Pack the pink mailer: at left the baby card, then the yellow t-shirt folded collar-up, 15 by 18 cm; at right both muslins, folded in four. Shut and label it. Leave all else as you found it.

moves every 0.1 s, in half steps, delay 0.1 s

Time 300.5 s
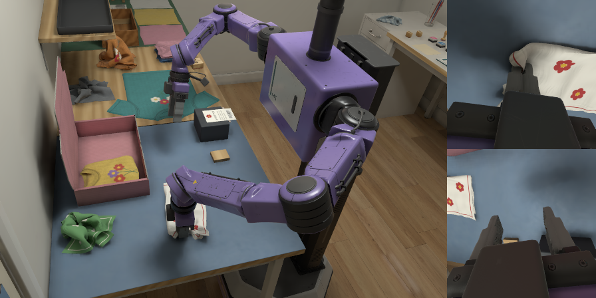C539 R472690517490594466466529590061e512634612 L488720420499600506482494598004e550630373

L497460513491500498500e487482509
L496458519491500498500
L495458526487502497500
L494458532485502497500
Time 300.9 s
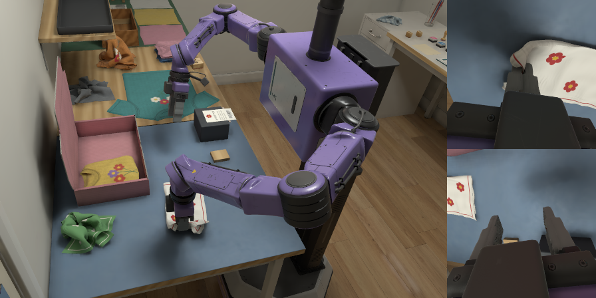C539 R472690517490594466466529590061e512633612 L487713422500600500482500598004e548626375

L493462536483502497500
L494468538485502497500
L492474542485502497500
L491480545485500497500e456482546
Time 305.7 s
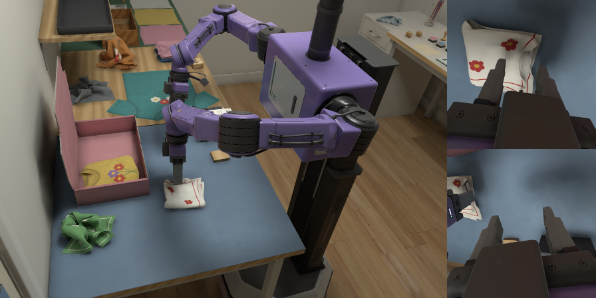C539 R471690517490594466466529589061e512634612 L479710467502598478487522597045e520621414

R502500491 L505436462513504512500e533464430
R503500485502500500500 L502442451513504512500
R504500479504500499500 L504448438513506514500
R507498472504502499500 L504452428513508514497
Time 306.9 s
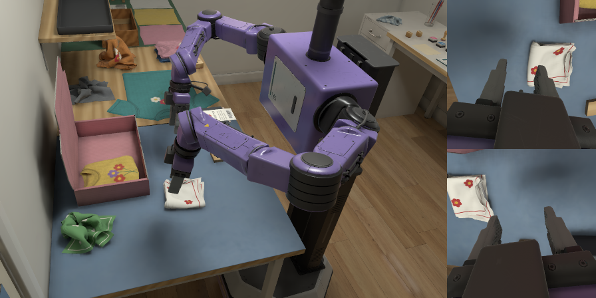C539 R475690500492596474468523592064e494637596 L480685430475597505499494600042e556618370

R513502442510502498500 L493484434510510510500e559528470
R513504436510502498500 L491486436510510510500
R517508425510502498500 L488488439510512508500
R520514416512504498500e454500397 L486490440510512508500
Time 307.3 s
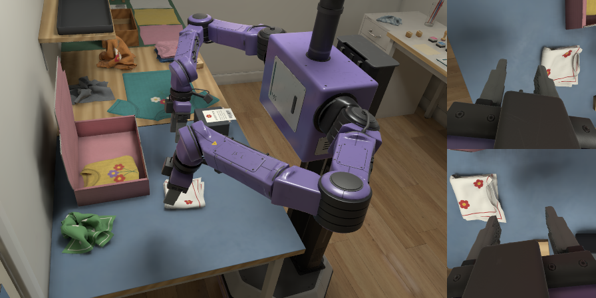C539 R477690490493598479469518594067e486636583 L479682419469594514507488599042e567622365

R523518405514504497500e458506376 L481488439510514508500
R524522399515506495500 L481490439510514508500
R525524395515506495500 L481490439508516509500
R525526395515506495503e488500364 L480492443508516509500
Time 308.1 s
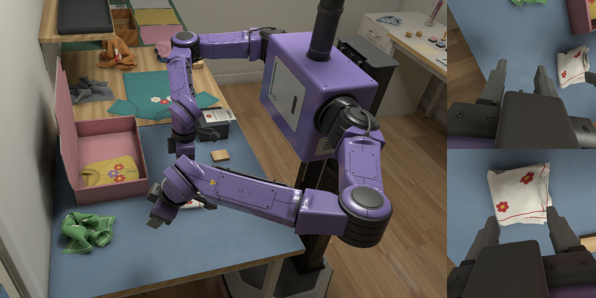C539 R485698455498600498477501597070e480637537 L472678398464589529525479594042e573626363

R514514448505502497500 L491496475503508504500
R507510466504502497500 L493498485
R503504483 L494498493502502502500
R501502494
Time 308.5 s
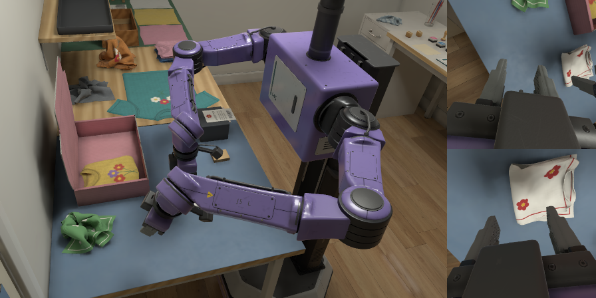C539 R487701446500600503478497598070e482637527 L470678394464588533530478593042e573626363

hold
hold
R501526504500504500497
R501552506500510500495e502528502
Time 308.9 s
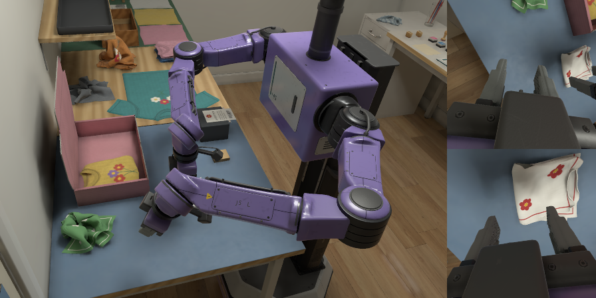C539 R487702445500600503479497598067e483637527 L470678394464587533530477593042e573626363

R502574508500512500500e505542503
R501576506500512500500e506542501
R501564504e506534501
R500548502e506526499
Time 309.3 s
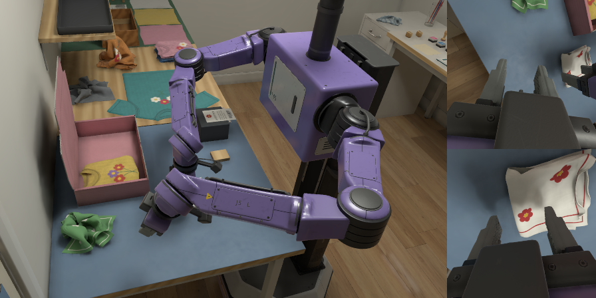C539 R487715446500600503486497599065e484644527 L470678394464587533530477593042e573626363

R500534502
R500528500
R500520500
R500514500
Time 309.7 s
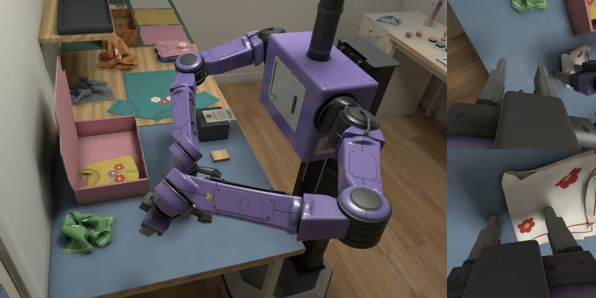C539 R487720446500600503486497599065e484647527 L470678394464587533530477593042e573626363

hold
hold
hold
R500504500
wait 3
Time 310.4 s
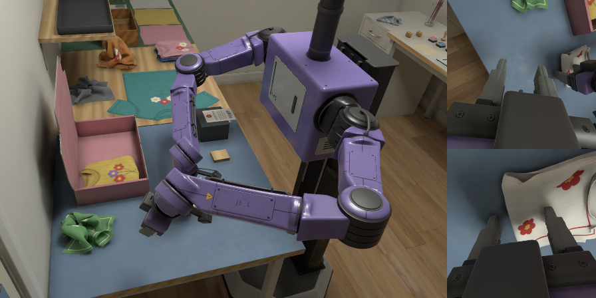C539 R487721446500600503486497599065e484647526 L470678394464587533530477593042e573626363

R500504502498500500494 L500500500
R501504504
R499504506498500500494
R500504508
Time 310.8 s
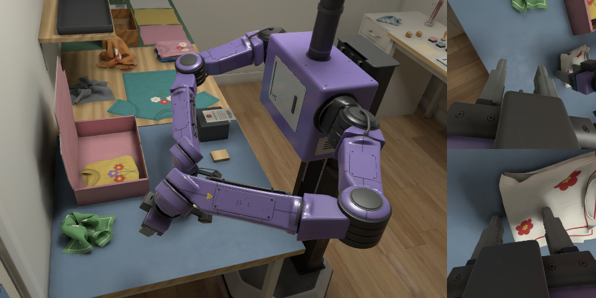C539 R487721447499600503486497599053e484647527 L470678394464587533530477593042e573626363

R500504508500500500494
R498504511
R498504509502500500492
R498504511
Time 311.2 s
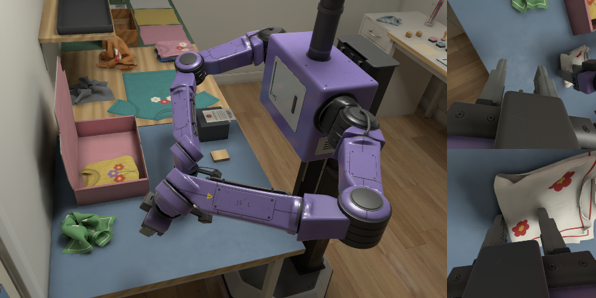C539 R487721448499600503486497599039e484647528 L470678394464587533530477593042e573626363

R500504508502500500495
R500504510
R500504508502500500493
R498504511e499508506
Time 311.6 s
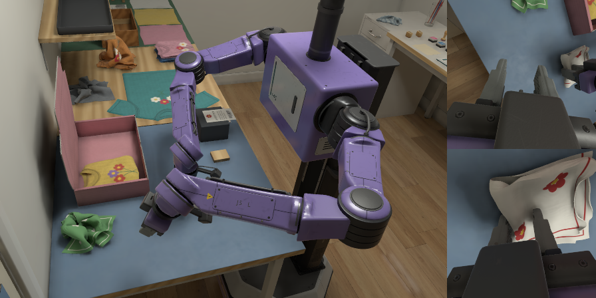C539 R487721450499600504486495599027e483646529 L470678394464587533530477593042e573626363

R498504509502500500494
R498504511
R498504511502500500494
R498504511
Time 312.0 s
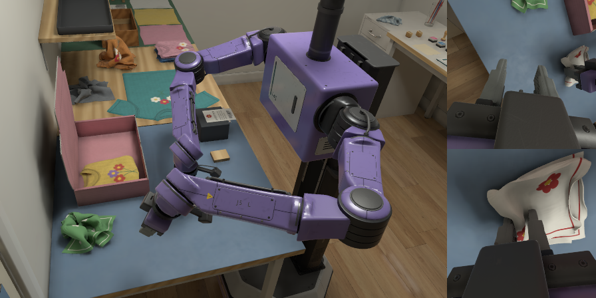C539 R487721451499600505486494599015e483647530 L470678394464587533530477593042e573626363

R498504509502500500494
R498504511
R498504511502500500494
R498504509502500500494
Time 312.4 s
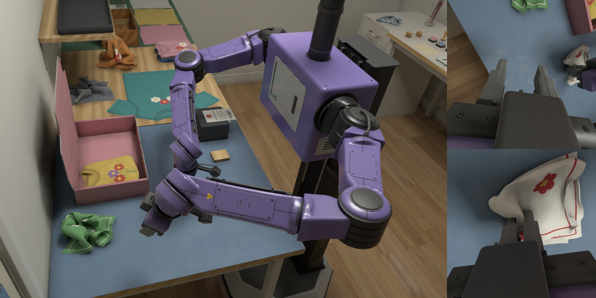C539 R487721452499600506486494599009e483646531 L470678394464587533530477593042e573626363

hold
hold
hold
R500500500
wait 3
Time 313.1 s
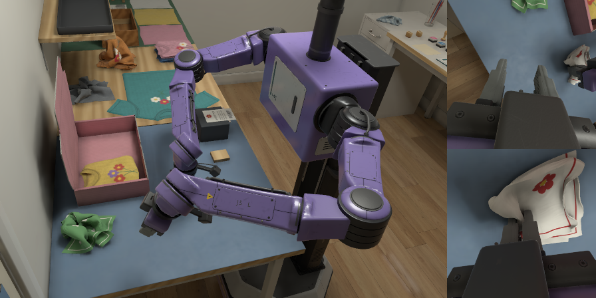C539 R487721453499600507486493599009e483646531 L470678394464587533530477593042e573626363

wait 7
R499494504498500500500
R497484507
R496474511496500501500
R497466515
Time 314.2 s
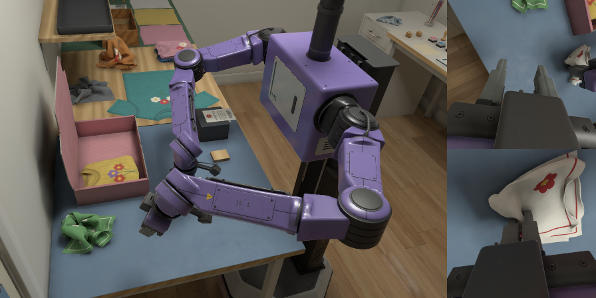C539 R486719453499600506486494599009e482645532 L470678394464587533530477593042e573626363

R496458521496500499500e488482533
R493452528496498499500e488480541
R491450535494494499500e488480549
R489450537494492499500e489478555
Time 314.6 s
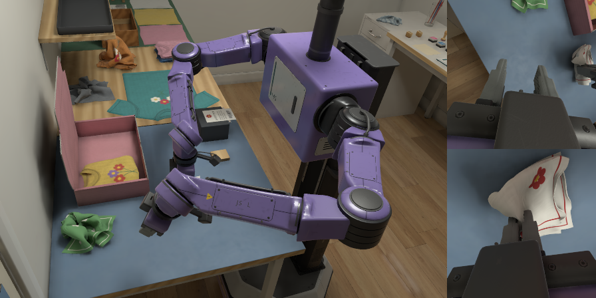C539 R486711457499600503485497599009e480641540 L470678394464587533530477593042e573626363

R491458535496492499500
R493468528498494498500
R497480515
R499492506
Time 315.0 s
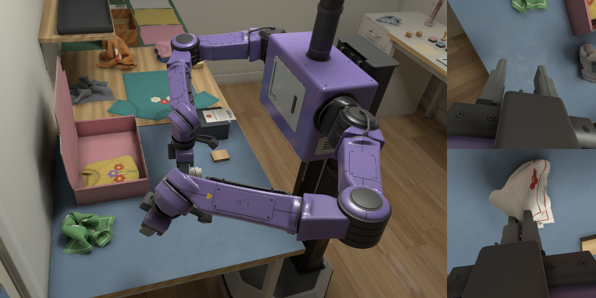C539 R484704463500600500481500598009e479638547 L470678394464587533530477593042e573627363

R500498500500500500500
hold
R500500500
hold
R498498502
R495488507500494500500
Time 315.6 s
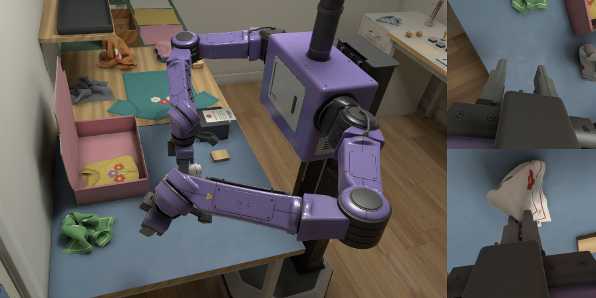C539 R484704464500600500480500598009e479638547 L470678394464587533530477593042e573627363

R493472516498486502500
R487452527498476502500e498482531
R481436537499468504500e499476543
R477428546499460504500e500476551
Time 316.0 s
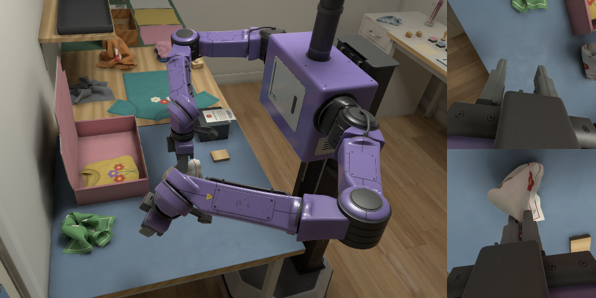C539 R482698467499600499471501596009e478635552 L470678394464587533530477593042e573626363

R473432548499458506500
R471444547499460506500
R470458543499464506500
R467468539501466506500
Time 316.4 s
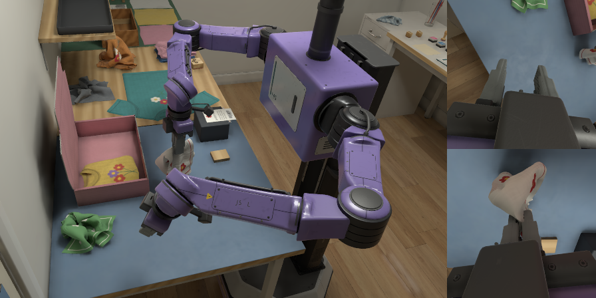C539 R478686475495600497448500585009e479631562 L470678394464587533530477593042e573626363

R463474538501466506500e506500540
R457476537502466508500e506504538
R451478539502466508500e510508537
R446478538502468510500e509506535
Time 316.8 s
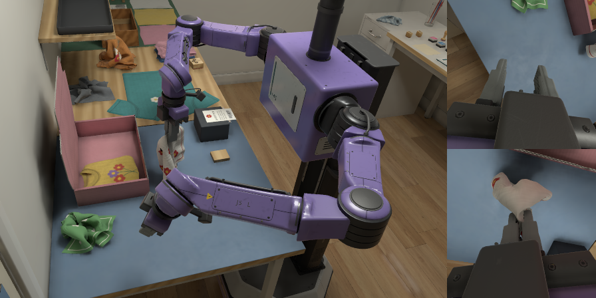C539 R471682482492600496431498572008e480631569 L470678394464587533530477593042e573627363

R444480538502468510500e508504531
R442484536502468510500e510506529
R440486535504468509500e508508527
R439488533504466509500e509510523 Le498500500
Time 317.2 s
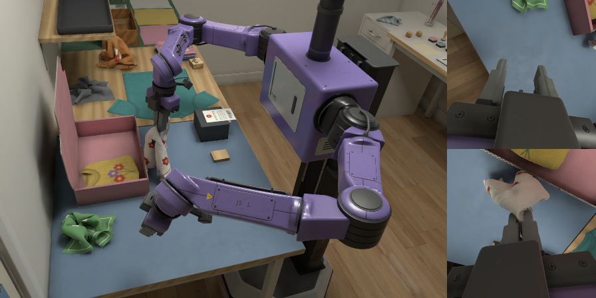C539 R461678489487599495418493557008e482632574 L470678394464587533530477593042e573627363

R438490535504466511500e509514523
R438490535504468511500
R440496535504468509500
R439498533504468509500
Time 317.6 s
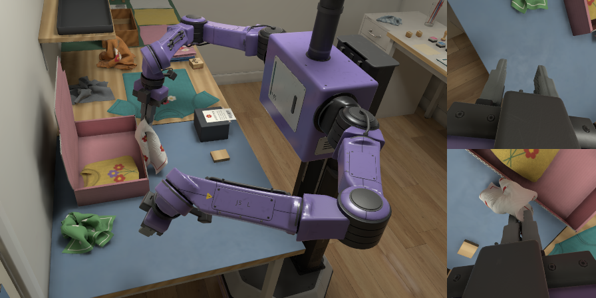C539 R450676495482598494409486538008e484634578 L470678394464587533530477593042e573626363

R438500535506466509500
R438500535506464509500
R436502536506464509500e506520511
R434502536506464509500
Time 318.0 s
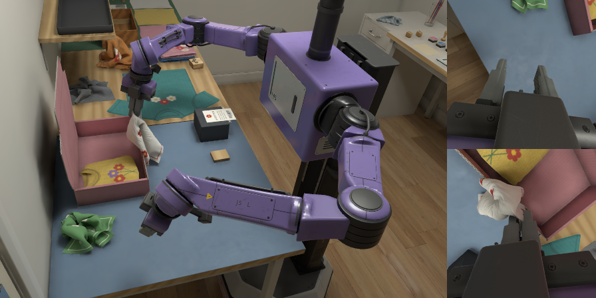C539 R439676501479598493403480517003e485636580 L470678394464587533530477593042e573627363

R432504534506466509500
R433502530506466511500
R436504525506468511500
R439506519506472511500
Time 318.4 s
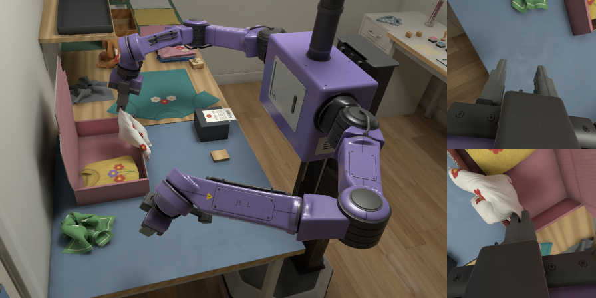C539 R426677507475597492403475495003e485638581 L470678394464587533530477593042e573627363

R439512510504476511500e498518488
R436530505503478516500
R433550500502480518500
R440558498502484518500
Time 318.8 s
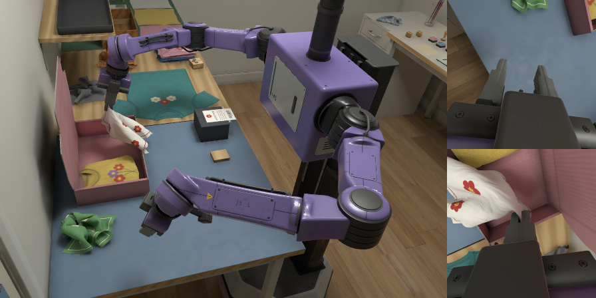C539 R415681509469595491407468480003e484642578 L470678394464587533530477593042e573627363

R454552497501488514500
R475532497500492510500
hold
hold
